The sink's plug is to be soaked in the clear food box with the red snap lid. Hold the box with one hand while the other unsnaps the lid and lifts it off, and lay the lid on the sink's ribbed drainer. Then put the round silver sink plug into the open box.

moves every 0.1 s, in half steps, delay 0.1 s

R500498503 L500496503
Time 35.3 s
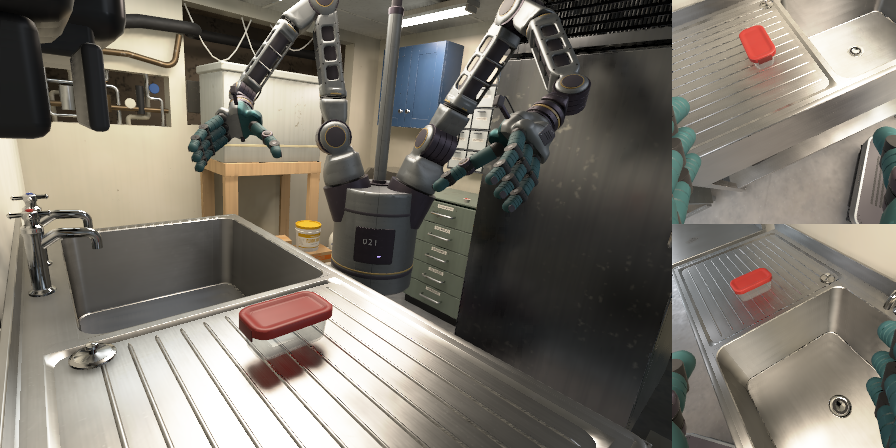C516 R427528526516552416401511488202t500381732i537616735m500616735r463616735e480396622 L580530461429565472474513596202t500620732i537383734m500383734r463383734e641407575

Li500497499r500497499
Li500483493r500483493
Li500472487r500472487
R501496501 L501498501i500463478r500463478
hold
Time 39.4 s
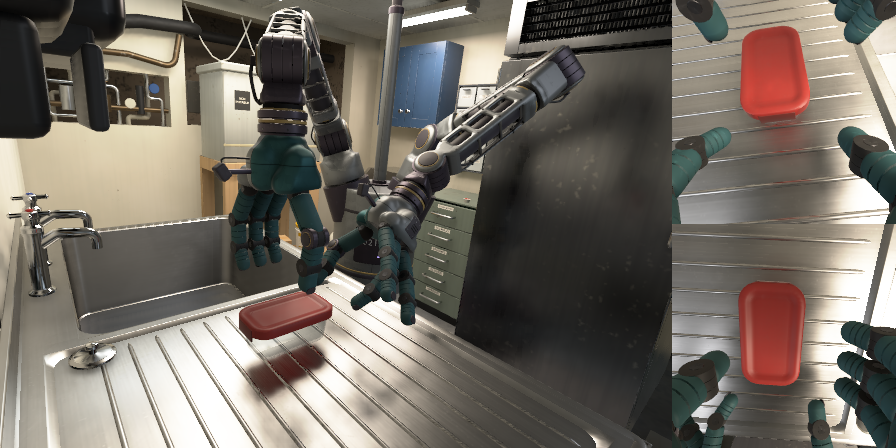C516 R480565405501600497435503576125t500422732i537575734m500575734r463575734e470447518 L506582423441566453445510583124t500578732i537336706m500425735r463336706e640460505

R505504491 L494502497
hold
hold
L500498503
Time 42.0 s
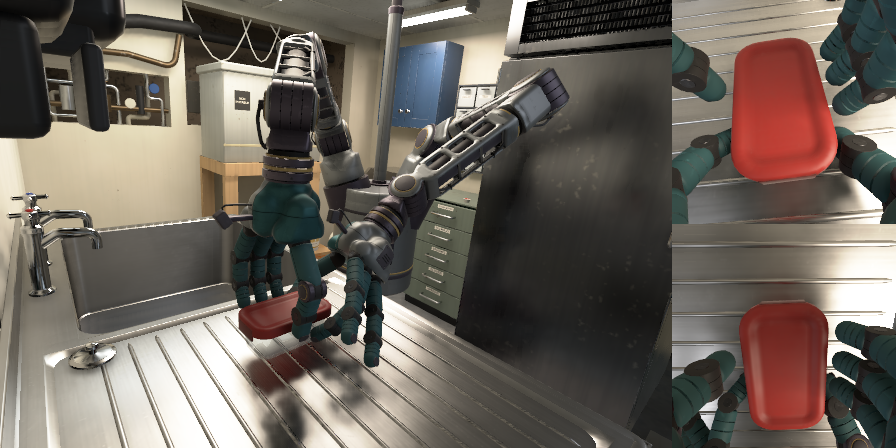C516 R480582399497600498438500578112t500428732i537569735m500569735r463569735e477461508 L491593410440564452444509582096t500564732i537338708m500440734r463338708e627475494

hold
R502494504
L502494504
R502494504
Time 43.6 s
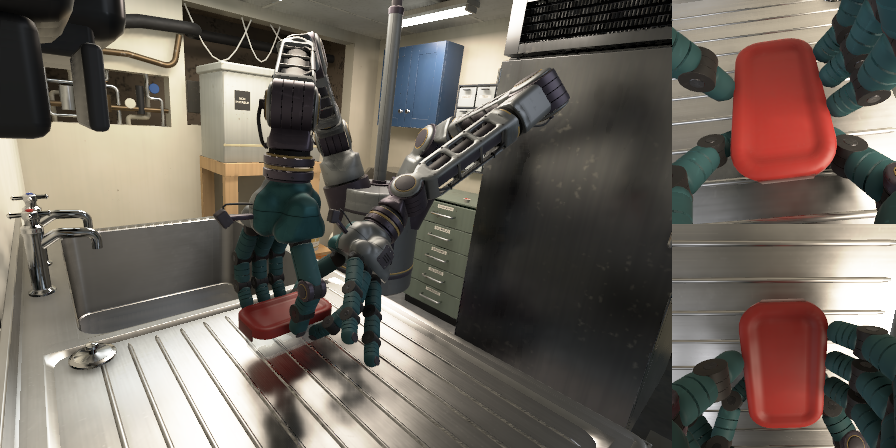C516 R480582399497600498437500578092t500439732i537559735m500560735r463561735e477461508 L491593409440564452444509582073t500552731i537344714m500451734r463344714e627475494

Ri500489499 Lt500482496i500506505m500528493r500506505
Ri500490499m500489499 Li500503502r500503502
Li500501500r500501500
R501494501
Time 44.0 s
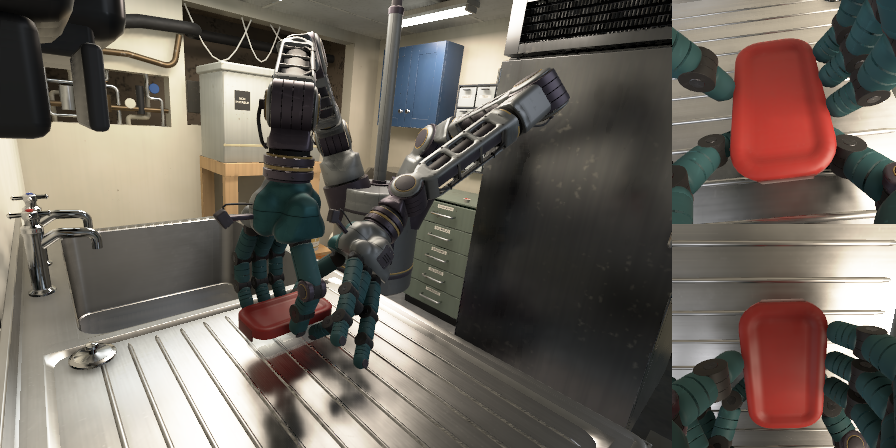C516 R480582399497600498437500578092t500439732i537559734m500559734r463560734e477461508 L491593409440564452444509582072t500551731i537356723m500451734r463356723e627475494

R501490501 Li500505503r500505503
R501484501 Li500508505r500508505
R501476501
R500470503
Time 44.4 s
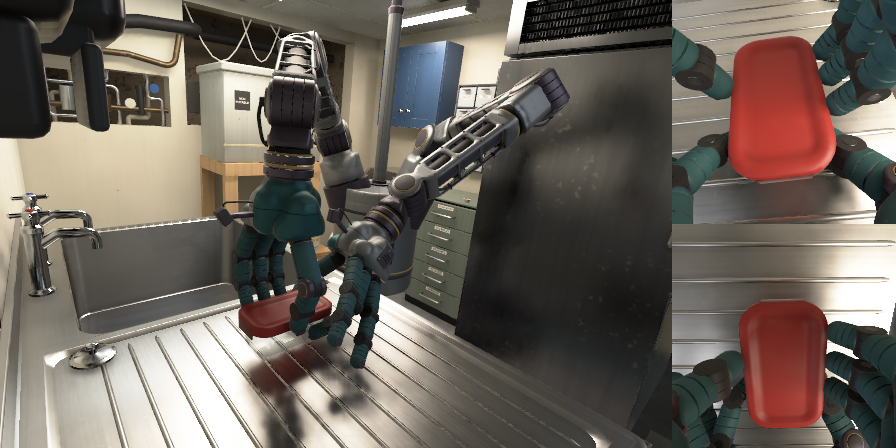C516 R480581399497600498437500578092t500439732i537559734m500559734r463560734e477461509 L491593410440564452444509582071t500551731i537363727m500451734r463363727e627475494

R500468503
R500470503 L501496501500500500500
R500480503
hold
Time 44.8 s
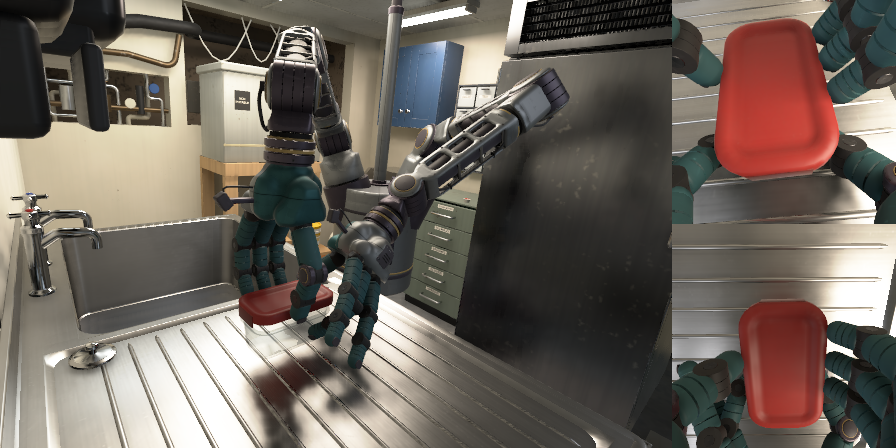C516 R481575399497600498438500578092t500439732i537559734m500559734r463560734e477458510 L491593410440564452444509582071t500551731i537365728m500451734r463365728e627475494

hold
hold
hold
R500494503 Lt500491499m500514498
R500492503 Lt500501500m500501500
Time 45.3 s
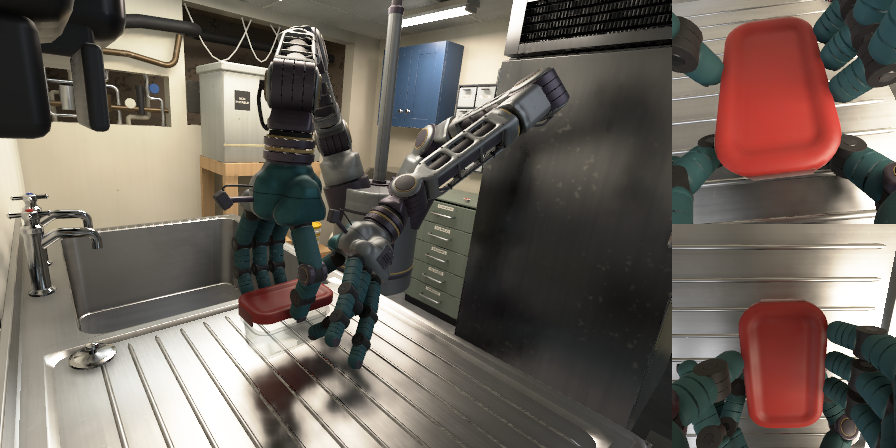C516 R480575399497600498438500578092t500439732i537559734m500559734r463560734e477458510 L491593410440564452444509582071t500551731i537365728m500451734r463365728e627475494

R500486503 Lm500499500
R500482503 Lt500501500m500499500
R501480501 Lt500502500m500498500
R503478503 Lt500503500m500498500
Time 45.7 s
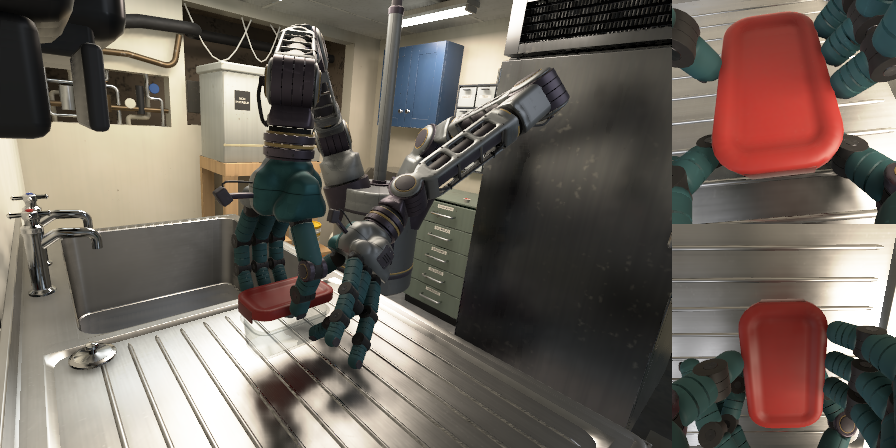C516 R480573399497600498438500578092t500439732i537559734m500559734r463560734e477458510 L491593410440564452444509582076t500553731i537365728m500449735r463365728e627475494

R502478504 Lt500509500i500488492m500491500r500488492
R500476503 L502494504t500511500i500483489m500489500r500483489
R500478503 L512488511i500482488r500482488
R500480503 L523478519i500485488r500485488
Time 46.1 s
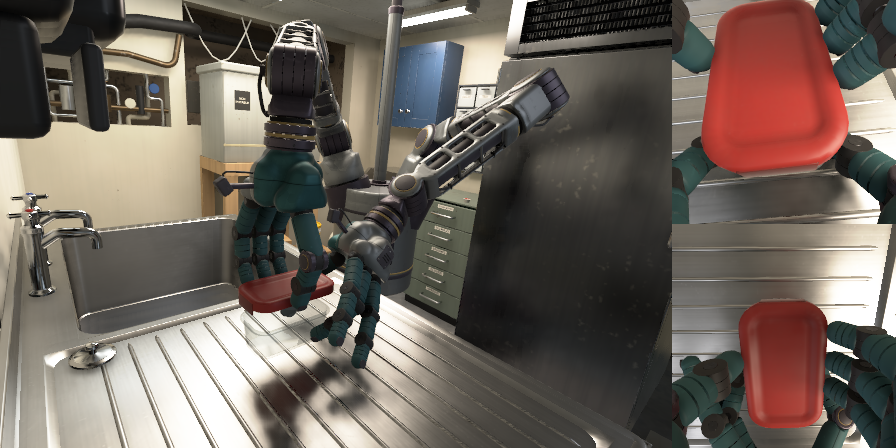C516 R480569399497600498438500578092t500439732i537559734m500559734r463560734e478456511 L491592410440564452444509582090t500560731i537355722m500441735r463355722e627475494

R500486503 L542464531500498500500i500490492r500490492
R504490501 L558454538501494501500
R516496498 L576452539501488501500i500490491r500490491
R530498495 L585452538503482503500i500494495r500494495e573476542
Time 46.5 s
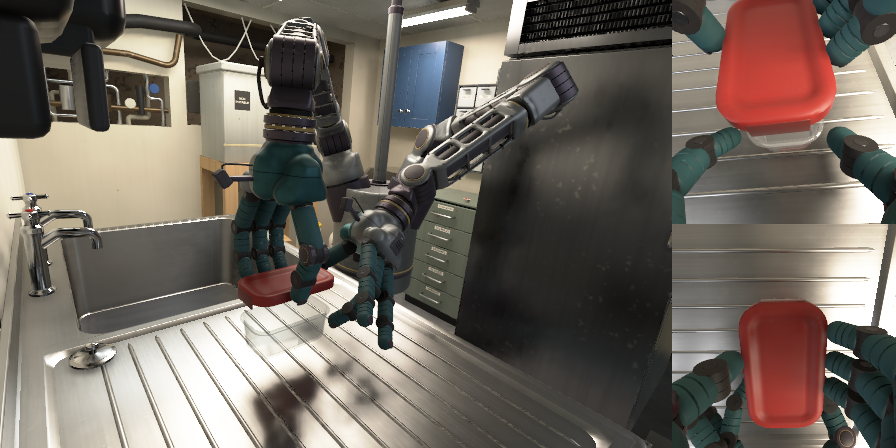C516 R481567399497600498438500578092t500439732i537559734m500559734r463560734e478456511 L500586415442564450441509581099t500565731i537342712m500437734r463342712e636469499

R551502487 L592452534502478504500e575478546
R567504481 L594454531502476504500e565474548
R583508476 L593456530503474503500i500499499r500499499e557468551
R590508472 L593456530503472503500
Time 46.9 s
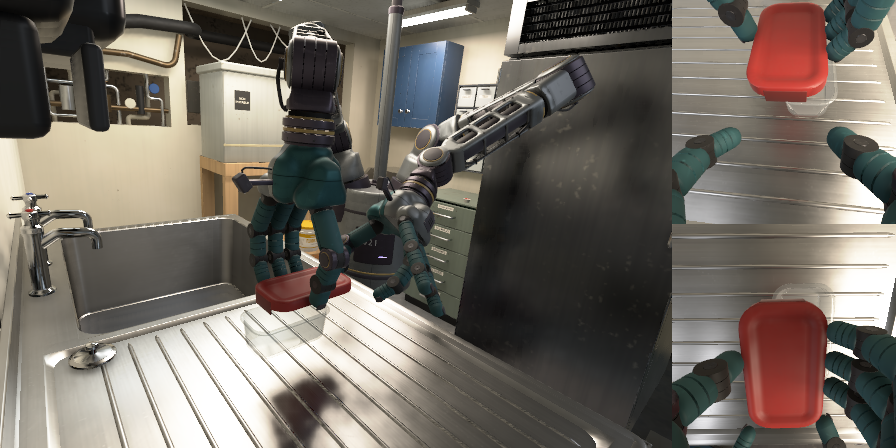C516 R490568396497600499438499578092t500439732i537559734m500559734r463560734e484460508 L519576423449563442429507570099t500565731i537338709m500437734r463338709e652463510

R595510472 L593456530501472501500i500497497r500497497
R593512472 L593456530501474501500
R587526475 L592456531501474501500e530450561
R577544476 L593454530501472501500i500496496r500496496e526450563
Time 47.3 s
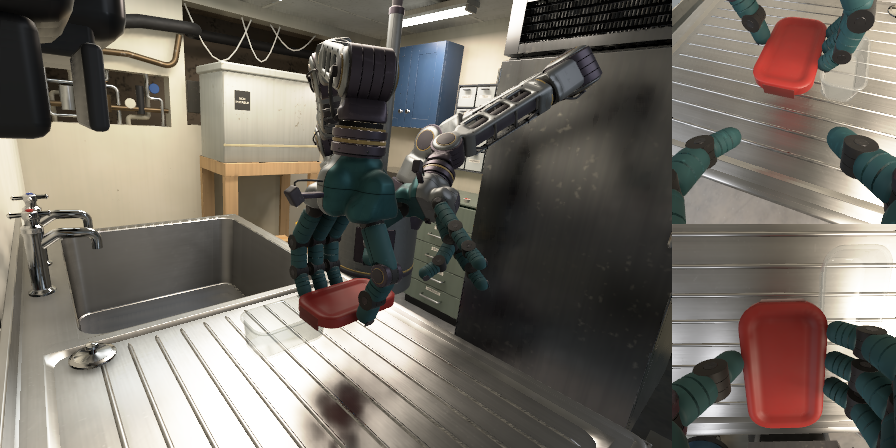C516 R510570390497600499438499578092t500439732i537559734m500559734r463560734e497471502 L540567429461563433416505554099t500565731i537338709m500437734r463338709e662454523

R555564483 L591454528501472501500i500496496r500496496e518446566
R532574489 L590456527501472501500e509442569
R510566495 L583458526501474499500e503444566
R500550500 L574462523501476499500e496450557
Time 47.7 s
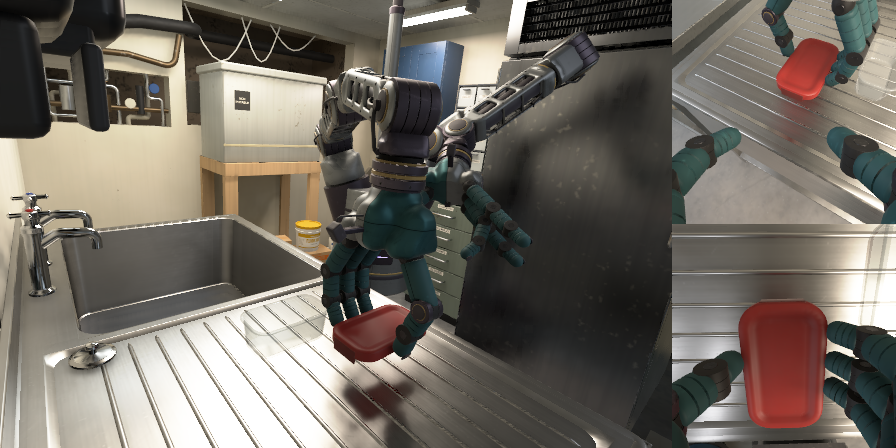C516 R523583386496600500438498578092t500439732i537559734m500559734r463560734e507487497 L560558435474563427407502536099t500565731i537339710m500437734r463339710e667441539

R494534500 L557470518500482500500
R494524503 L537478513500488500500i500495495
R497512503 L520488505
R497500503 Lr500495495
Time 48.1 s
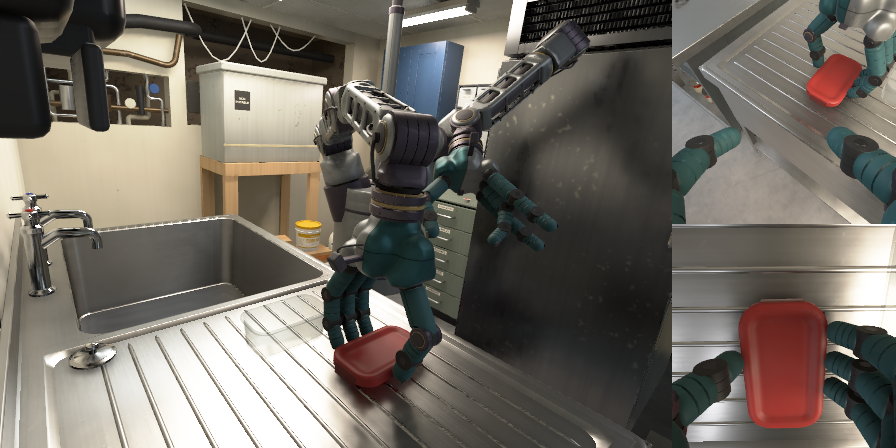C516 R524592386497600499438499578092t500439732i537559734m500559734r463560734e507490496 L574552439483564425403501523099t500565731i537339710m500437734r463339710e666432551

hold
hold
hold
hold
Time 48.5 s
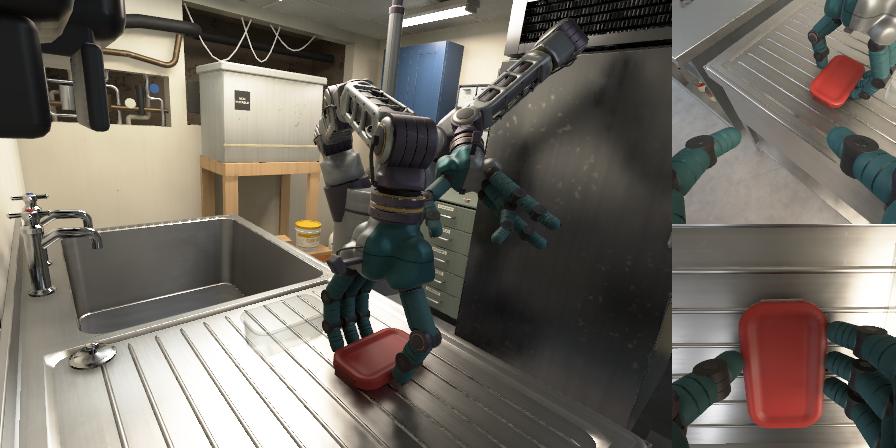C516 R524593386497600498438500578092t500439732i537559734m500559734r463560734e507489497 L574552439484564425402501522099t500565731i537339710m500437734r463339710e666431552

hold
L497494503
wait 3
Rt500514498i500493499m500492499r500491499
Rt500505500i500497500m500497500r500497500
Rt500499500i500501500m500501500r500501500
Rt500499500
Rt500499500i500502500m500502500r500502500
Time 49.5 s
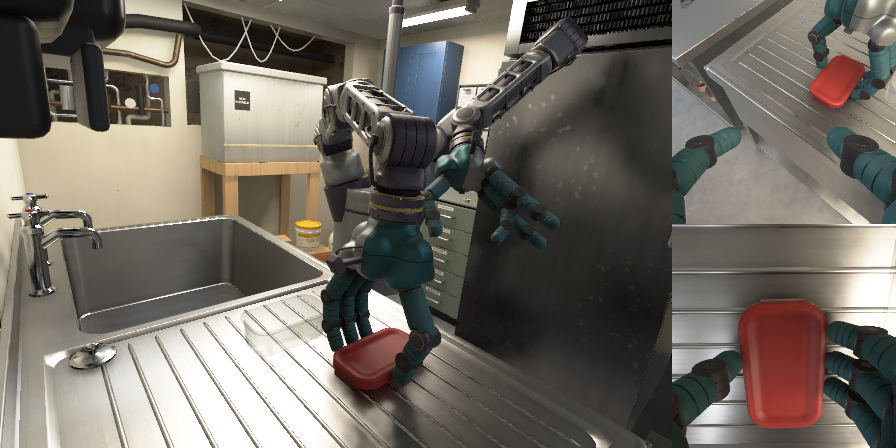C516 R524593386497600498438500578095t500437732i537560734m500560735r463561734e506489497 L574552439484564425402502522099t500565731i537339710m500437734r463339710e666431552

Rt500498500i500503500m500503500r500502500
Rt500494500i500506500m500506500r500506500 L497496503
Rt500491500i500508500m500507500r500508500
Rt500493500r500505500
hold
